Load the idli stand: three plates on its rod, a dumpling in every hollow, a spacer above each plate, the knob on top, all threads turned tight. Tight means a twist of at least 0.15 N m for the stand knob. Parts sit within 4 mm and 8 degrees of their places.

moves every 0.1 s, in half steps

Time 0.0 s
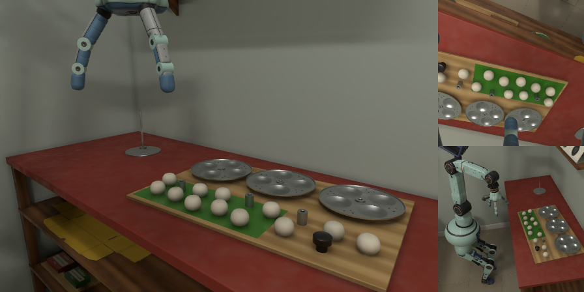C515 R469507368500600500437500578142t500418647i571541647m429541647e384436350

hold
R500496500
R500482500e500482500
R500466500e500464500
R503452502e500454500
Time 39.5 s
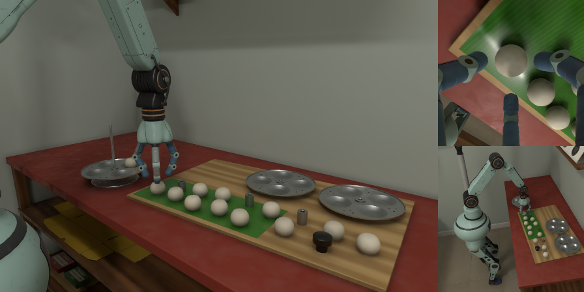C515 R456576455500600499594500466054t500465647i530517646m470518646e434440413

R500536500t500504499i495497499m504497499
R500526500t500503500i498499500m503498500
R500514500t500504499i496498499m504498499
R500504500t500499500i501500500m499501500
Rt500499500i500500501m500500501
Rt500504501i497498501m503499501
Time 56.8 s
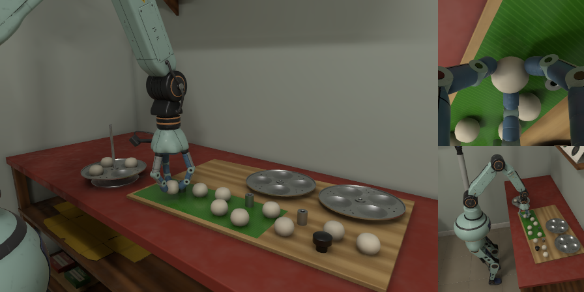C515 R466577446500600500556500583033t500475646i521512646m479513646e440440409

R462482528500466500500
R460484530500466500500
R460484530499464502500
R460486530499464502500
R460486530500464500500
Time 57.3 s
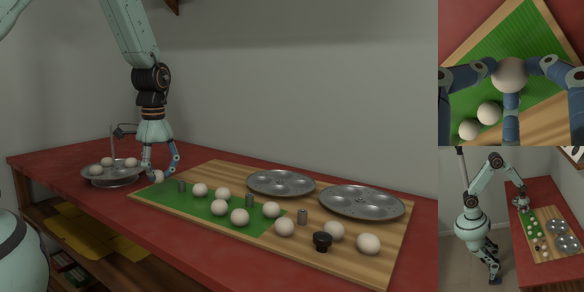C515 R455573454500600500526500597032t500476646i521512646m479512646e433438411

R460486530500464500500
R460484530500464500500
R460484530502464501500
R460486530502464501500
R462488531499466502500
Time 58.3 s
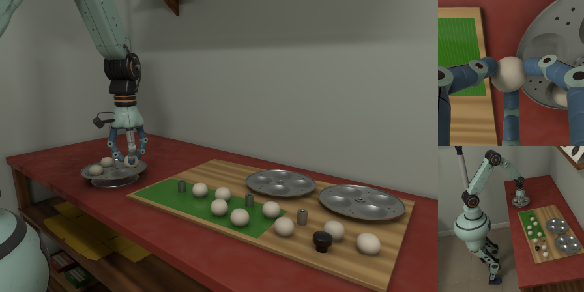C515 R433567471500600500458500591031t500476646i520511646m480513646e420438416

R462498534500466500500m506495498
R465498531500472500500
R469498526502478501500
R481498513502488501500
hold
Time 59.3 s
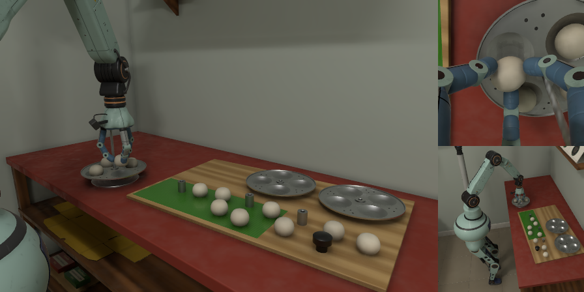C515 R425571478500600500438500579031t500476646i520511646m479512646e416441421

R502554501
R500540500498500499500t500504499i496497498m504496498
R500522500t500501500i499499500m501499500
Rt500499500i501501500m499501500
Rt500497500i503502500m497502500
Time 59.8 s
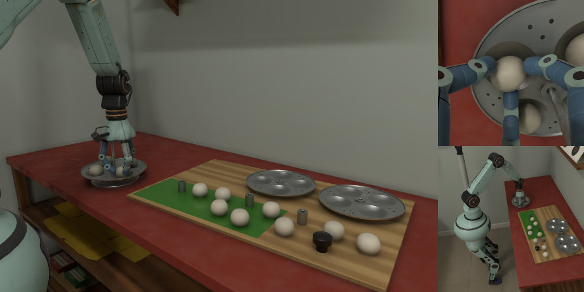C515 R425578478500600499438501579033t500474647i520511646m478513647e417446426

Rt500495500i505503500m496503500
Rt500493500i507504500m494503500
Rt500495500
Rt500498500
R501496498t500505500i497498501m504498500
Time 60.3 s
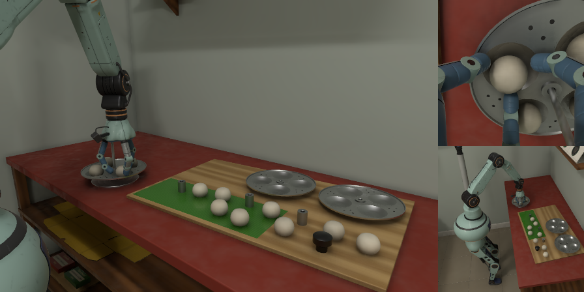C515 R425578478500600499438501579048t500468646i527515646m472516647e417446426

R501476498t500505500i497498501m504498500
R508458496500502500500t500505500i496498500
R531460484500510500500i497499499m503498499
R560472471500518500500t500505498i493496497m507496497
R580480462500524500500t500501499i497499499m502499499
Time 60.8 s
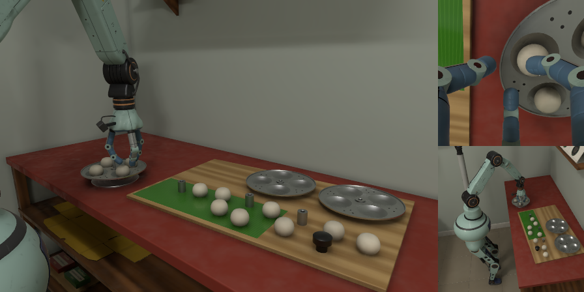C515 R434569474500600500446500584032t500475646i521512645m479512645e420441420

R591484458500528500500t500504499i494497499m505497499
R595488456500532500500t500498501i502501501m497501501
R594490458500532500500t500501500i498499500m502499500
R593500459498530499500t500497501i504502501m497502501
R594508461498530499500m498501501
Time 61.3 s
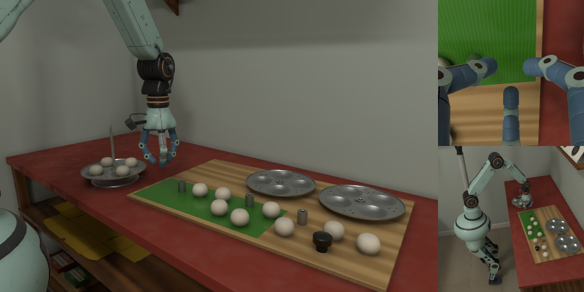C515 R460567462500600500472500596032t500475646i520512646m480512645e432439412

R582508466498524499500
R565504471498518499500
R535502482
hold
R500500500501500498500
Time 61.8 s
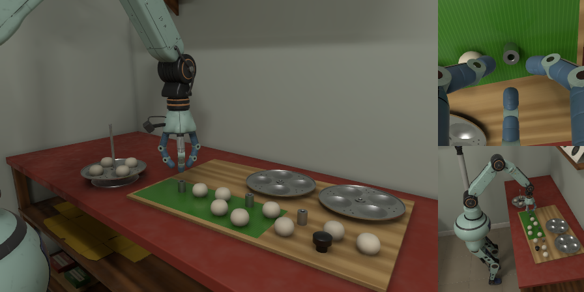C515 R472568458500600499483501599036t500474646i522513646m478512646e439441410

hold
hold
R502516501500508500500
R502534501500514500500
R502546501500512500500
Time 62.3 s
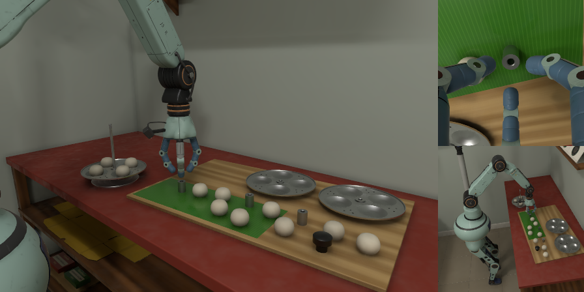C515 R472573458500600500490500599036t500474646i522513646m478512646e440443411

R500548500500508500500t500503500i498499500m502499500
R500542500t500504499i496498499m504498499
R500530500t500503500i498499500m502499500
R500516500t500504498i495497498m506497498
Rt500499501i501501501m499501501
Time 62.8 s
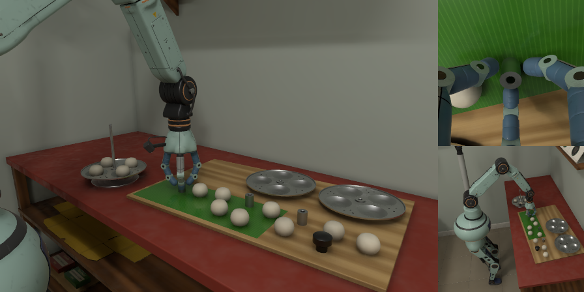C515 R472582458500600500492500600027t500478645i519511645m482510645e443449415

Rt500504499i494497498m506497498
Rt500502501i499499501m501499501
Rt500503501i498498501m502498501
Rt500503501i499499502m501499502
Rt500504501i498499501m503498501
Rt500505500i496498500m504498500
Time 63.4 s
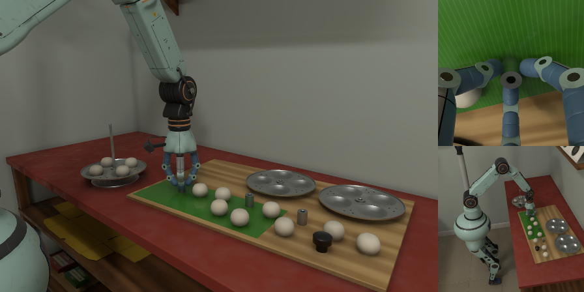C515 R472581458500600500492500600020t500482647i516509647m485509647e443449415

Rt500501500i495497500m501500500
Rt500504498i496498498m505497498
Rt500509495i489494494m512493493
Rt500512494i487492492m516491491
hold
R499496502m514491492
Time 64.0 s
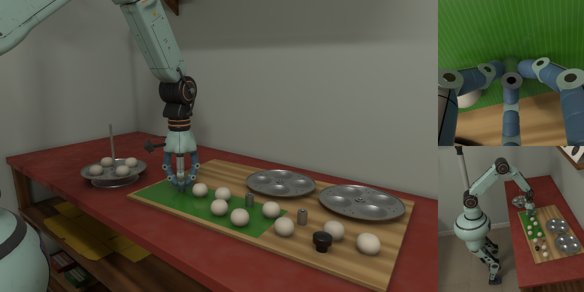C515 R472581458500600500492500600017t500484646i515508646m486508647e443449415

R491478505i487493493
R480458512500498500500
R460444524500492500500
R441440534500488500500
R432438540500488500500
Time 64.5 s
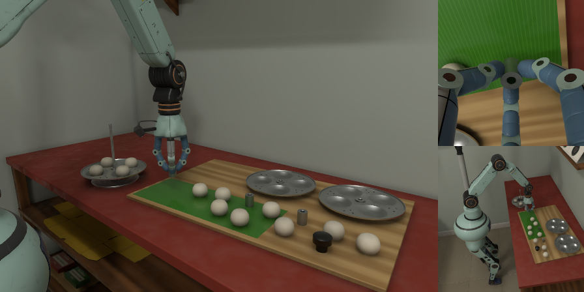C515 R464570463500600500487500599017t500484646i514508646m486508647e436441413

R432438540499486502500t500512495i485492492m515490491
R433438538499486502500t500514493i483491490m517489489
R432438540499486502500t500515493i482490489m519488488
R430442541500488500500
R428446544500488500500
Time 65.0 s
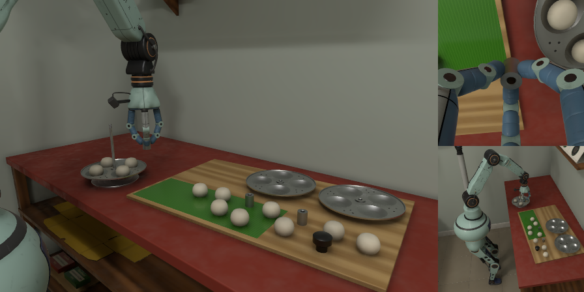C515 R444553473501600500475500597016t500484646i514508646m486508646e423434411

R425448545499486502500t500512494i485491491m516490490
R426450543500486503500t500514493i483490490m518489489
R426450543502488501500t500515493i482490489m519488488
R427452542500488500500
R434460539499488502500t500512494i485492491m516490490
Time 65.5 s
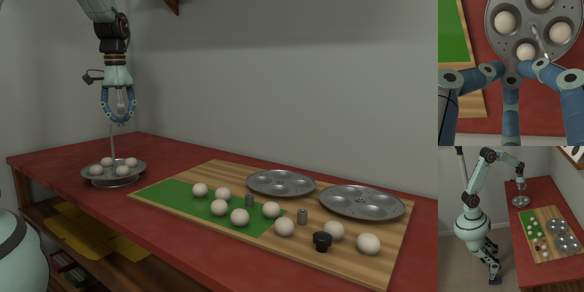C515 R424539484501600500463501593016t500484646i514508646m486508646e413432411

R448470532500492503500t500511495i487493493m514491492
R472486518t500510495
R491496505
R500500500500500500500
hold
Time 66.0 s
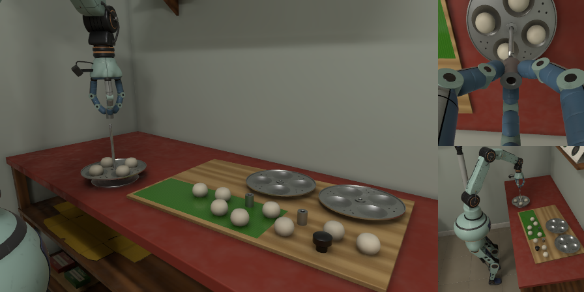C515 R416535489500600500460500591016t500484646i514508646m486508646e410432412

R500502500
R500512497501500498500
R498524496
R500526497500500497500
R500520500
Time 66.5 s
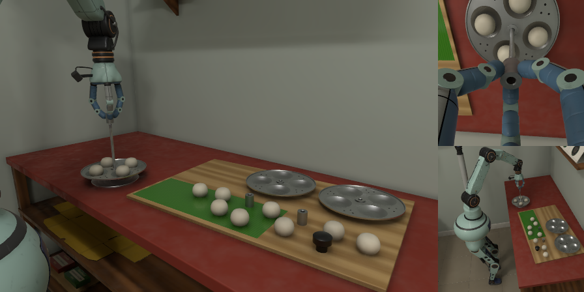C515 R416539488501600500460501591016t500484646i514508646m486508646e410433413

R500510500
hold
hold
R500526500
R500550500
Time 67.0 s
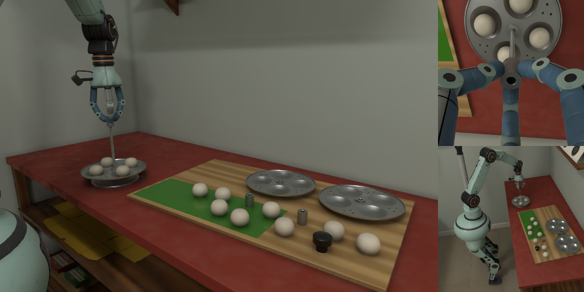C515 R416542488502600500460501591016t500484646i514508646m486508646e410434415

R500554500500500497500
R500548500501500493500
R497540500500500487500
R497532500498500480500
R497530500496500479500
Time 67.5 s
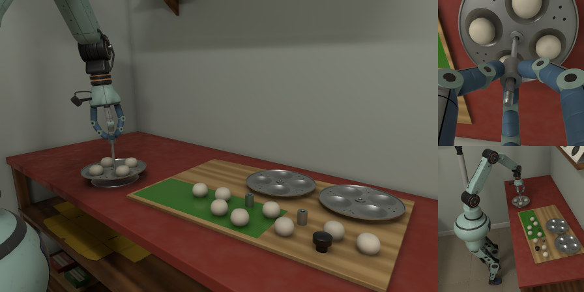C515 R416555488511599499460505592016t500484646i514508646m486508646e408439420

R497528500498498477500
R500526500498498477500
R499526502498500477500t500512495m514490492
R500528500498502477500t500513493i485492492m516489490
R500528500498500477500t500515493i484491492m518489489
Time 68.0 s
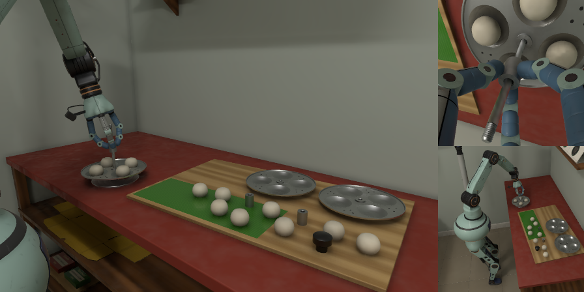C515 R415562488530595497462515591016t500483647i514508645m485507647e402444426

R500530500498500477500t500516492i484491492m520489488
R500530500496500479500i485491492
R500534500497500485500
R503534500498500490500
R503536500
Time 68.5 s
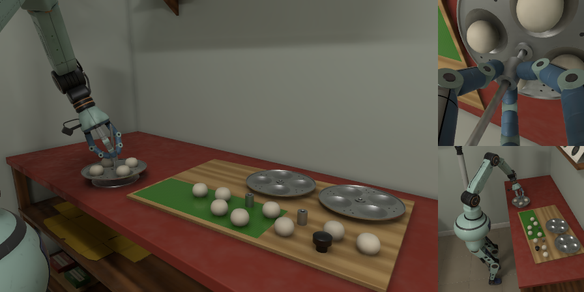C515 R415570488544590495465522591017t500483647i513508644m485507647e397451431

R504534498t500513494i489493495m516491491
R504524498t500504498i496498498m506497497
Rt500499500i501500500m499500500
Rt500497500i502501500m497501500
R503502500t500495500i504502501m496502500
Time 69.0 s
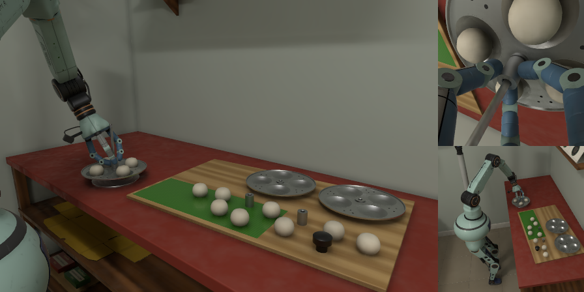C515 R415574488545589495465523591021t500481647i515509644m483508647e397454433

Ri503502500
hold
hold
R500494500t500498500i502501501m497502500
R500472500502500501500m498502499
